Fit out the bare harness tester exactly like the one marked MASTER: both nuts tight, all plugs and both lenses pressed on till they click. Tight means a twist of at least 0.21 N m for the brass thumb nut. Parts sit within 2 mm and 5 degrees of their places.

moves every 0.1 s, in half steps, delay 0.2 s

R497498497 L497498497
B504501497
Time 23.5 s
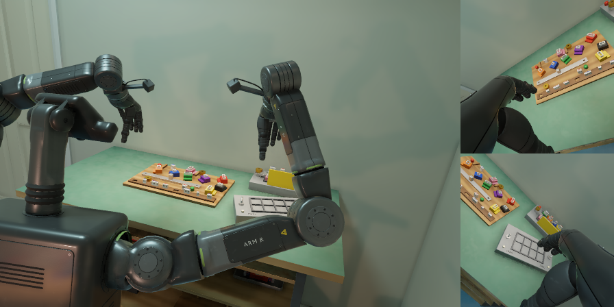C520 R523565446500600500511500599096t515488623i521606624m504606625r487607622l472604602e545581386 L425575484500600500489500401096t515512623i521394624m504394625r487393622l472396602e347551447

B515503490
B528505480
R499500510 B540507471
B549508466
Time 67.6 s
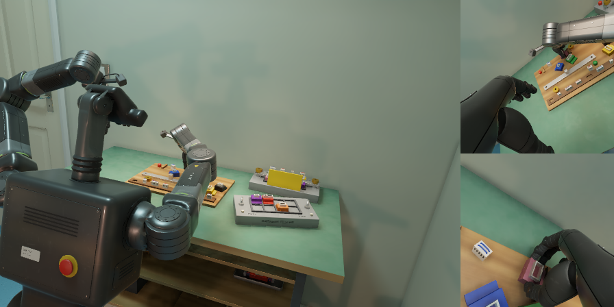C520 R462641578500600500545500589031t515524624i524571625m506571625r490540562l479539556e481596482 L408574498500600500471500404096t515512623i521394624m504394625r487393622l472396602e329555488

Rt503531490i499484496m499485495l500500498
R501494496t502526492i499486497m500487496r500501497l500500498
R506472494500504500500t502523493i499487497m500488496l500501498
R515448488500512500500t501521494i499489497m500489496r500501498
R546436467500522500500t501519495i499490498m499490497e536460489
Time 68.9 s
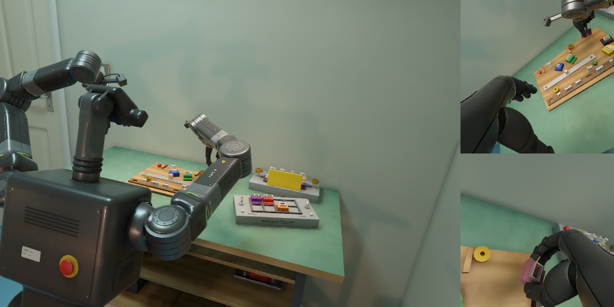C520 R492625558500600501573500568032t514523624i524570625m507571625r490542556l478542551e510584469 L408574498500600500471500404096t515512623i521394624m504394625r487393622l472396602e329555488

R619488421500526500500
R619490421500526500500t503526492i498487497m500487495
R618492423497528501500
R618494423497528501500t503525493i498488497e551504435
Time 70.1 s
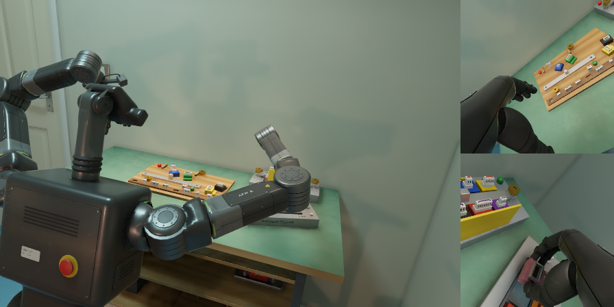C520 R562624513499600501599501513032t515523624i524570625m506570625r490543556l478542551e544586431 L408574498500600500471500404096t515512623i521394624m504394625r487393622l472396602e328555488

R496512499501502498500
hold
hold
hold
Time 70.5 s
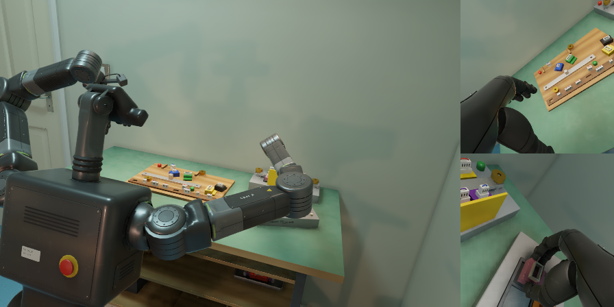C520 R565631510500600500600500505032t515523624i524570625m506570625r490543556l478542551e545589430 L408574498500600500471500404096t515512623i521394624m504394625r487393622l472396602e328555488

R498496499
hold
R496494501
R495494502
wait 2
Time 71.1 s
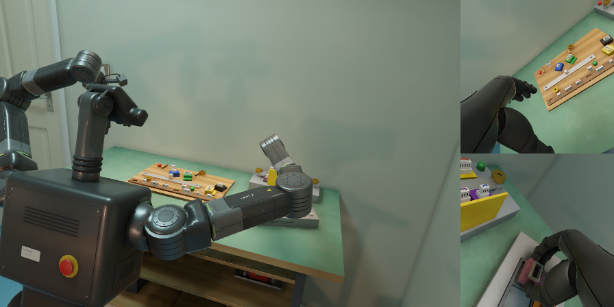C520 R565631510500600500600500505032t515523624i524570625m506570625r490543556l478542551e545589430 L408574498500600500471500404096t515512623i521394624m504394625r487393622l472396602e328555488

hold
R499504497502500501500
R501510498502498501500
R501512496502498501500
R499510497t501519495i499491498m500491497
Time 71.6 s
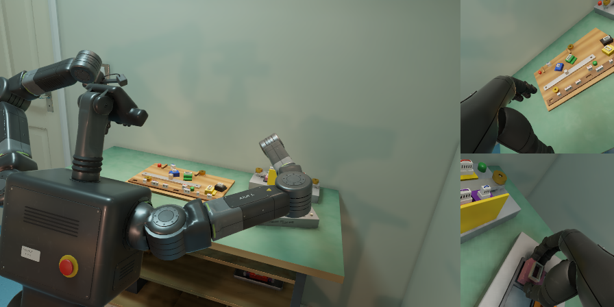C520 R565631511500600500600500505032t515523624i524570625m506570625r490543556l478542551e545589430 L408574498500600500471500404096t515512623i521394624m504394625r487393622l472396602e328554488

R499508497t500507499i500497499m500497499
R498506499t500499500i500501500m500501500
Rt500499500i500501500m500501500
Rt500498500i500502500m500502500
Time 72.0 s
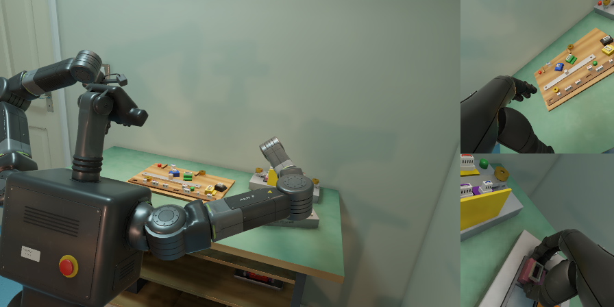C520 R565634511499600501600501506033t515523624i524571625m506571625r490543556l478542551e545591429 L408574498500600500471500404096t515512623i521394624m504394625r487393622l472396602e328555488

Rt500498500i500502500m500502500
Rt500497500i500504500m500504500
Ri500502500m500502500
R498482499i499500500r500499502l500499501
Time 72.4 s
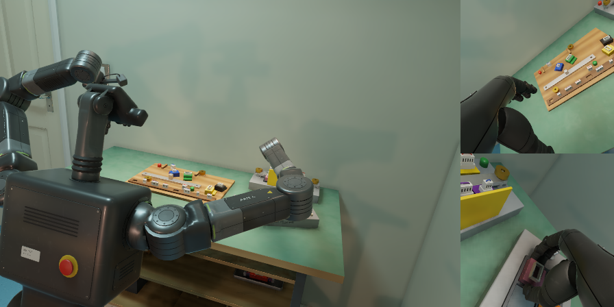C520 R565634511499600501600501506038t515520625i524573625m506573625r490543556l478542551e545591429 L408574498500600500471500404096t515512623i521394624m504394625r487393622l472396602e328555488

R496456499t501500500i500499500m500499500r500498503l500499503
R473438505500504500500t500501500r500499503
R431438516500512500500r500498506l501499505e476466538
R393454528500514500500l501499503e465464556
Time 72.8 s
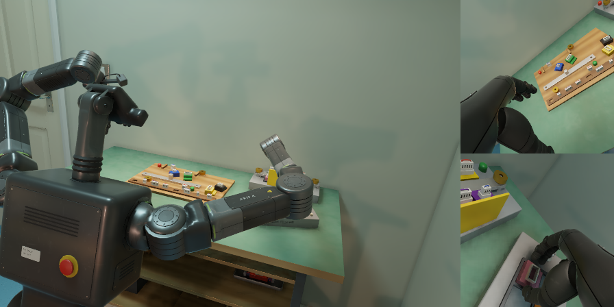C520 R565630511499600501600501506041t515518625i523574625m506575625r490542558l478541552e545590429 L408574498500600500471500404096t515512623i521394624m504394625r487393622l472396602e328555488

R372472533498514499500r500500504e457470568
R363486534498512499500r500500502l500500502e447460572
R360494535498512499500r500500502e433442570 Le502500501
R363498534500512500500r500500502e420430565
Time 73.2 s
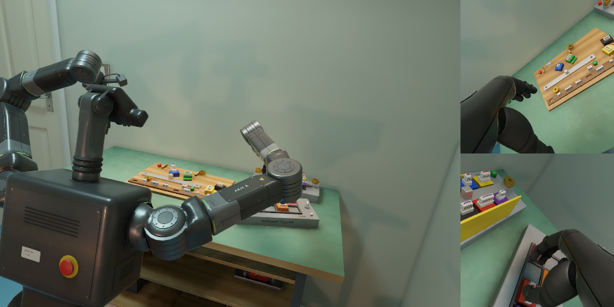C520 R544622517499600501600501497040t515519625i524574625m506574625r490541563l479540556e539584438 L408574498500600500471500404096t515512623i521394624m504394625r487393622l472396602e329555488

R365504533500512500500r500500502l500500502e406432567
R367510534500512500500e405458570
R366516535499512502500e403480572
R370526532499514502500e401494569
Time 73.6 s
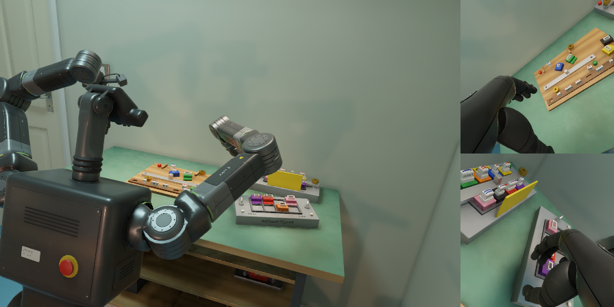C520 R517623524500600501599500489040t515519625i524574625m506574625r490541566l478540558e524571452 L408574498500600500471500404096t515512623i521394624m504394625r487393622l472396602e329555488

R379532529499514502500l501499501e405508564
R403540523500512500500e423524555
R440548513499508502500e456534540
R475540506499506502500e479526522
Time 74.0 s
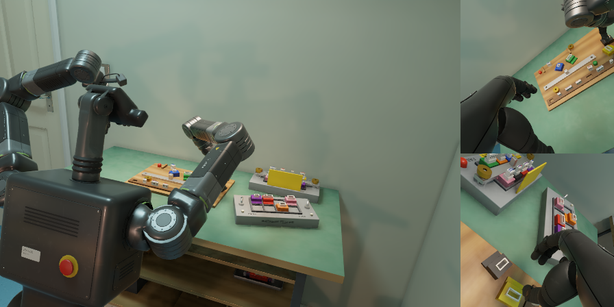C520 R492628531500600500598500479040t515519625i524574625m506574625r490540566l479539559e505569465 L408574498500600500471500404096t515512623i521394624m504394625r487393622l472396602e329555488

R494520500
hold
hold
hold
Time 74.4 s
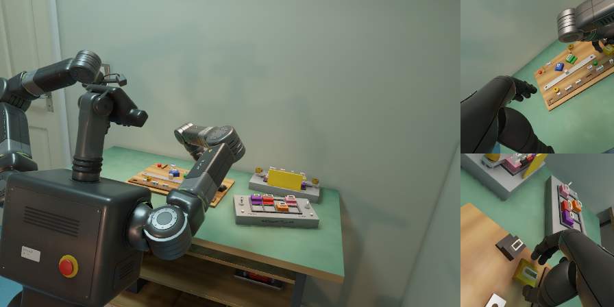C520 R487635533500600500597500475040t515519625i524574625m506574625r490540566l479539560e499573471 L408574498500600500471500404096t515512623i521394624m504394625r487393622l472396602e329555488

hold
hold
R503498497
R506498496
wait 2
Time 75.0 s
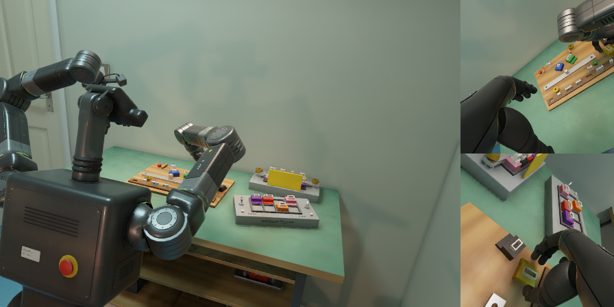C520 R487635532499600500597501476040t515519625i524574625m506574625r490540566l479539560e499573470 L408574498500600500471500404096t515512623i521394624m504394625r487393622l472396602e329555488

hold
R499512497
R499524497501500498500
R499528497
R499518497t500503500i500497500m500497500
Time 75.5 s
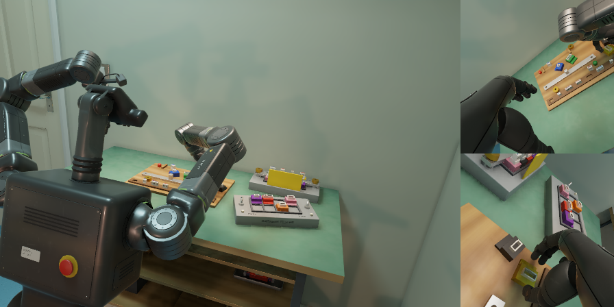C520 R487636532499600500597501476040t515519625i524574625m506574625r490540566l479539560e500574470 L408574498500600500471500404096t515512623i521394624m504394625r487393622l472396602e329555488

R499510497t500509500i500492500m500492500
R501506498t500504500i500498500m500498500
Rt501517496i499492498m500493497r500500498l500501498
Rt500503500i500497500m500497500r500499500l500501500
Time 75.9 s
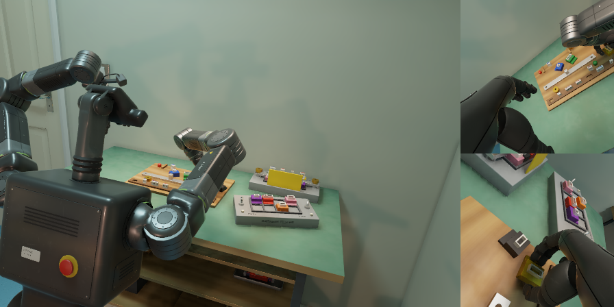C520 R487640532500600500597500476035t515522625i524571625m506571625r490540566l479539560e500576471 L408574498500600500471500404096t515512623i521394624m504394625r487393622l472396602e329555488

Rt500498500i500499500m500499500
Rt501512497i499494499m500494499r500500499l500500499
Rt503529489i498487496m499488495r500500497l500500497
R501484496500492500500t505539483i498482494m499483493
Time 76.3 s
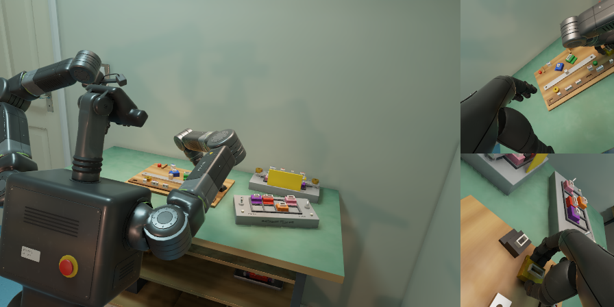C520 R487641532500600500597500476028t515526624i524568625m506568625r490540566l479540559e500576471 L408574498500600500471500404096t515512623i521394624m504394625r487393622l472396602e329555488

R505460491500480500500r500500497l501500498
R523438478502458501500i498480493m499481492r500500497l501501498
R551430459502432501500t504536484l501501498e585442422
R576436440500412500500r500500497l500500498e619448385
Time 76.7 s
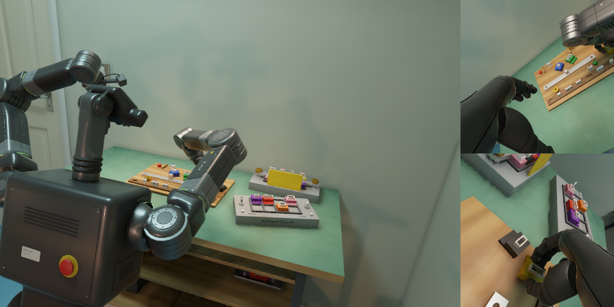C520 R487638532500600500598500482024t515529623i524568625m506568625r490540563l479540557e501574470 L408574498500600500471500404096t515512623i521394624m504394625r487393622l472396602e329555488

R592446426500406500500t504536484i498481494m500482493r500500497l500500498e634472361
R599460418500404500500t504535485i498482494m500483493l500500498e642506338
R603468413500404500500t503534485m500484493r500501498l500501498e634540325
R601480413498406499500t503533486i498483494m500484493l500501498e615570324
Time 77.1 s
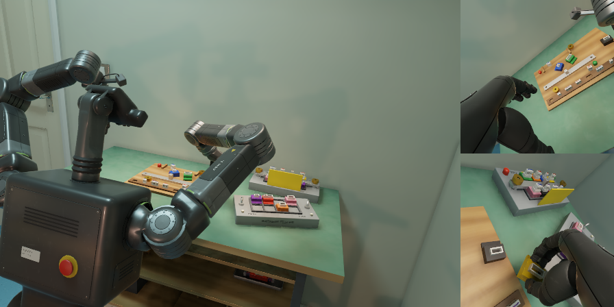C520 R500626522500600500594500535024t515529624i523568625m505567625r490540560l479540554e522565449 L408574498500600500471500404096t515512623i521394624m504394625r487393622l472396602e329555488

R596488420498410499500t503532487i498483495r500501499e589588334
R587498427500412500500t503531487i498484495r499501499e560594354
R576514436500414500500m500485493e538594380
R563524448500418500500e522578408
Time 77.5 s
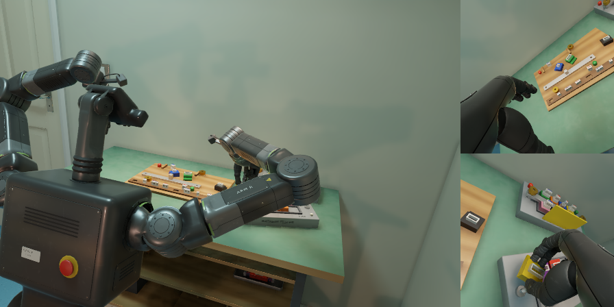C520 R520621505500600500554500584024t515529624i523567625m506567625r491541558l478541552e545576414 L408574498500600500471500404096t515512623i521394624m504394625r487393622l472396602e329555488

R539538467501438498500t503531488m500485494r500501499
R518542485501460498500
R502530494
R499510497500494500500
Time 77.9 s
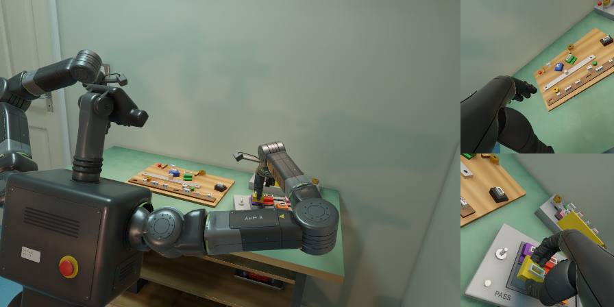C520 R533626495500600501504499600024t515529624i523567625m507567625r490541557l478541551e550592395 L408574498500600500471500404096t515512623i521394624m504394625r487393622l472396602e329555488

hold
hold
hold
R498498499
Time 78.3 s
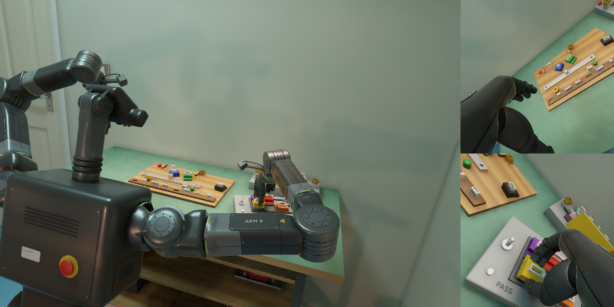C520 R533630494500600500495500600024t515529624i523567625m507567625r490542556l478541551e551594394 L408574498500600500471500404096t515512623i521394624m504394625r487393622l472396602e328555488

hold
R496498501
hold
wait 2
R496502499
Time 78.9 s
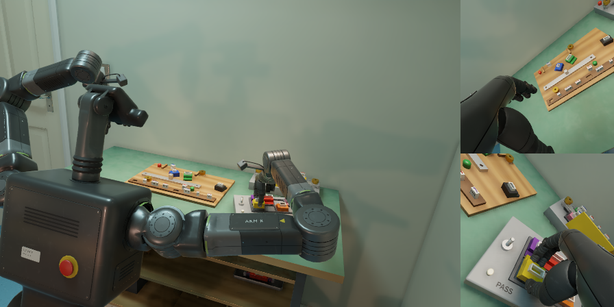C520 R533631494500600500495500600024t515529624i523567625m507567625r490542556l478541551e551594394 L408574498500600500471500404096t515512623i521394624m504394625r487393622l472396602e329555488

R496508499
R499512497502500501500
R499510497t503523492i499488497m499488496r500501499
R498508499t501508498i500496499m499496499r500501500
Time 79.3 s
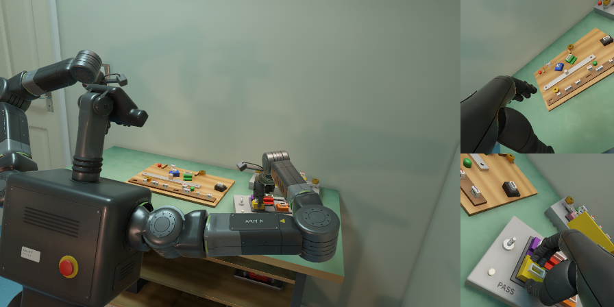C520 R533632494500600500495500600024t515529624i523567625m507567625r490542556l478541551e551594394 L408574498500600500471500404096t515512623i521394624m504394625r487393622l472396602e329555488

R496506499t500499500i500501500m500501500r500499500
R496506499t500499500r500499500
Rt500499500i500502500m501502500
Rt500498500i500502500m500502500
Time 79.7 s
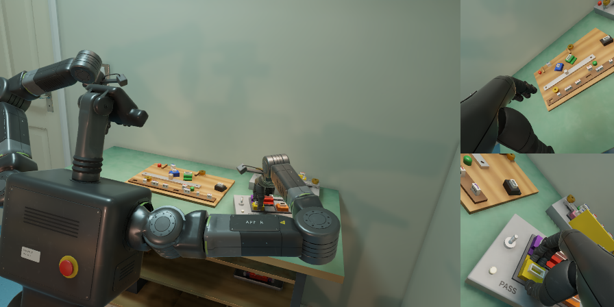C520 R533634494499600501495499600027t515527624i524569625m507569625r490542556l478541551e551595394 L408574498500600500471500404096t515512623i521394624m504394625r487393622l472396602e329555488

Rt500498500i500503500m500503500
Rt500498500i500503500m500503500
R496484501500498500500t500494500i500507500m500507500r500499502l500499501
R492458506500496500500i500508500m500507500r500499506l500499503
R470444523500492500500i500504500m499504500l501497504
R436448549498488499500i500499500m499499500l501499505
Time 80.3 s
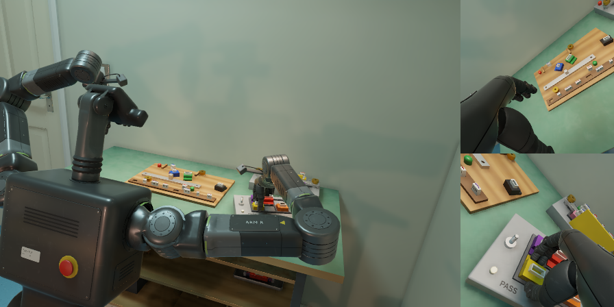C520 R533634494499600501495499600034t514523624i524573625m507573625r490541557l478541551e551595394 L408574498500600500471500404096t515512623i521394624m504394625r487393622l472396602e329555488

R406464573498486499500i500496500r500500502e485436590
R391474587500486500500r500500502l500500503e474430603
R388484588500488500500r500500502
R388490588500490500500r500500502l500500502
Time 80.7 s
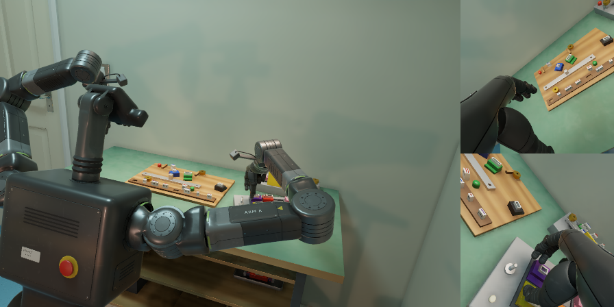C520 R523625503499600500488500599041t514519624i524576625m506576625r490540562l479539557e549586405 L408574498500600500471500404096t515512623i521394624m504394625r487393622l472396602e329555488

R388494588502490501500r500500502e450460612
R388496588503488499500e442468611
R389500586503488499500e433476610
R389504586502490501500e426484607
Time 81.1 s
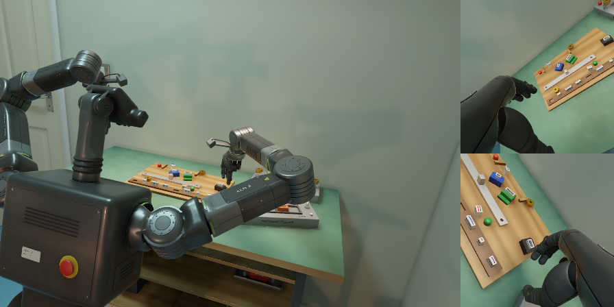C520 R501623521499600500480500598040t514519624i524574625m506575625r490540565l479539559e541576428 L408574498500600500471500404096t515512623i521394624m504394625r487393622l472396602e329555488

R390506588502490501500
R390508588502490501500
R391512587500488500500e404514598
R391514587502488501500
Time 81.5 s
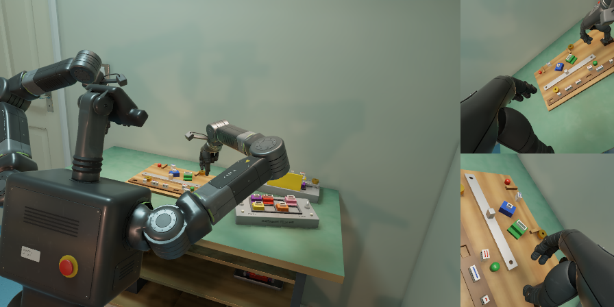C520 R479623539500600500472500596040t514519624i524574625m506575625r490540566l479539559e527572449 L408574498500600500471500404096t515512623i521394624m504394625r487393622l472396602e329555488

R395520586503488499500
R402526580503488499500
R422536564503488499500
R452542540502490501500
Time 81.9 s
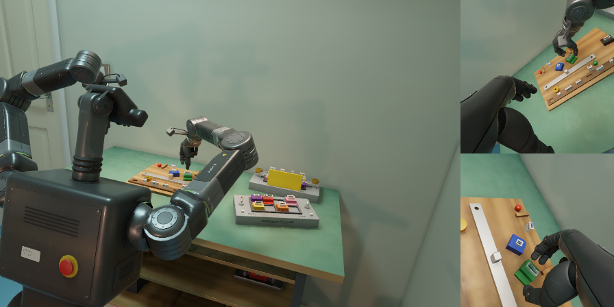C520 R457627557500600499464501593040t514519624i524574625m506575625r490540566l479539559e507576468 L408574498500600500471500404096t515512623i521394624m504394625r487393622l472396602e329555488

R481536519502494501500
R496518505
hold
hold
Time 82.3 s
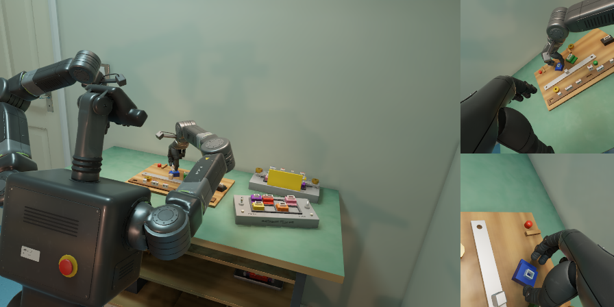C520 R445635567500600499458501591040t514519624i524574625m506575625r490540566l479539559e494585477 L408574498500600500471500404096t515512623i521394624m504394625r487393622l472396602e329555488

hold
hold
hold
R505498498
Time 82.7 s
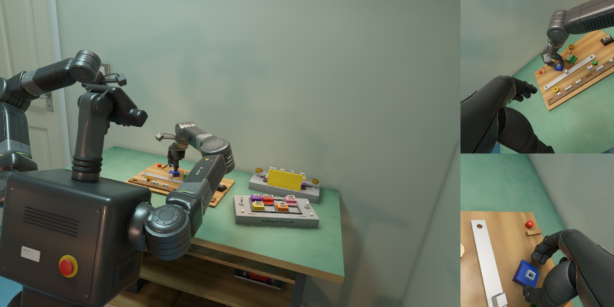C520 R445635567500600500458500591040t514519624i524574625m506575625r490540566l479539559e494586477 L408574498500600500471500404096t515512623i521394624m504394625r487393622l472396602e329555488

R506496496e501496498
R506496496e501496498
Re498496499
hold
